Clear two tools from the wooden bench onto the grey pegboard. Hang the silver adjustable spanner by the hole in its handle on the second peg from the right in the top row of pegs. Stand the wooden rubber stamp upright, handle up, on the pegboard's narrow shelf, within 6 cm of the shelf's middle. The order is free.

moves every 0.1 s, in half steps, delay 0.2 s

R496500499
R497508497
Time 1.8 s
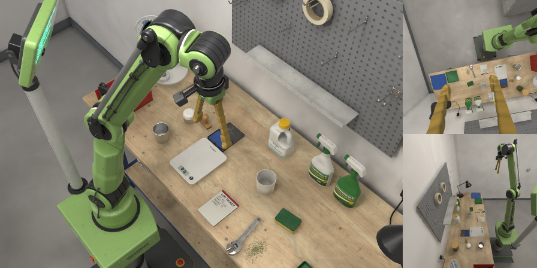C552 R490730432500600499437501578096e409760470

R501520498
R505542504
R511566509501498498500
R514588511
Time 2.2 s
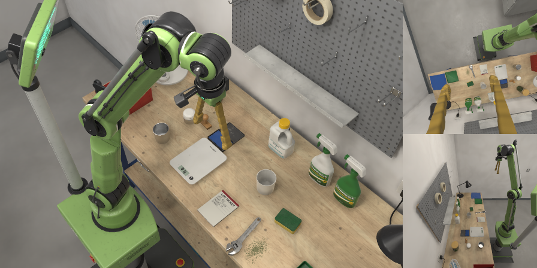C552 R490735433499600499437500578096e402758475

R516600515
R519606515501498498500
R517606517501496498500
R519606515
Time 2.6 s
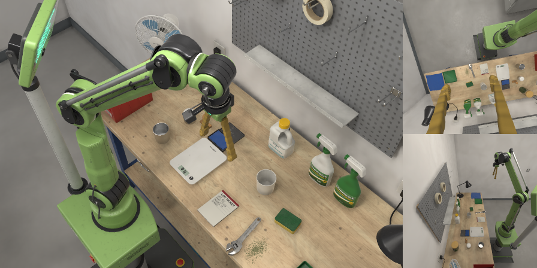C552 R494755437500600500436500577096e384757484

R519608515501496498500
R517608517
R517606517503498497500
R519606518503496497496
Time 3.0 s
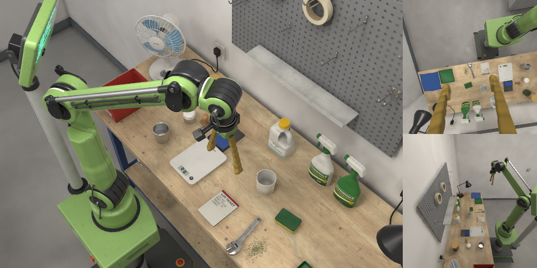C552 R498776440500600500434500575096e376757488

R520606516
R519608515501496498491
R519608515501496498500
R519606515503496497493
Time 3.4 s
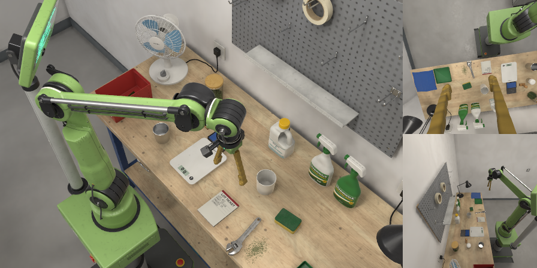C552 R503801445501600501432500574088e369757490

R519608515503496497500
R516606515501496498490
R516608515501496498500
R517608514501496498489
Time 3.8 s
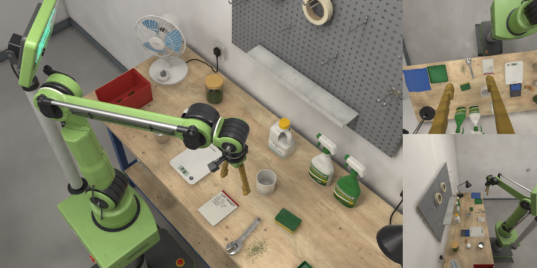C552 R507824449503600502430501572076e368757490

R514606511
R514608511503498500490
R511608512504496498500
R511610509503496497491
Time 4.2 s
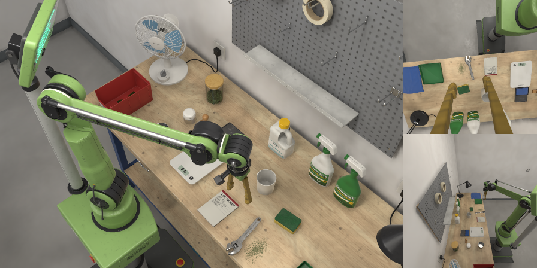C552 R510845452503600502429501570064e371757489

R509610508501496498500
R509608508501498498492
R508608506501498498500
R505610507501498498496
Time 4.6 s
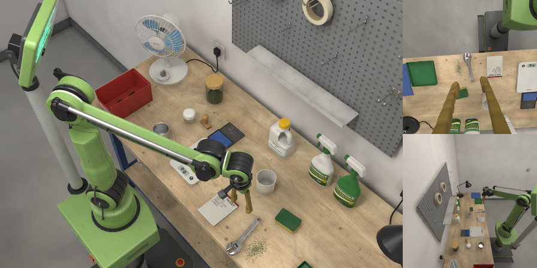C552 R513868454504600504427500568051e379757486

R506610505502496501500
R505610504
R504610501500498500500
R502610501501498498500
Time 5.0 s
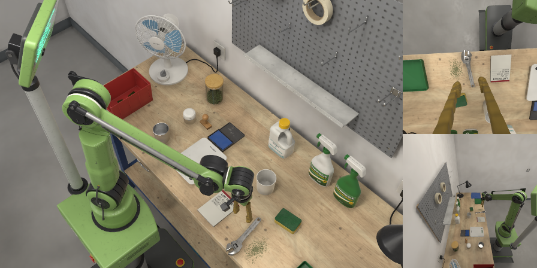C552 R515895456504600505425500567044e396757481

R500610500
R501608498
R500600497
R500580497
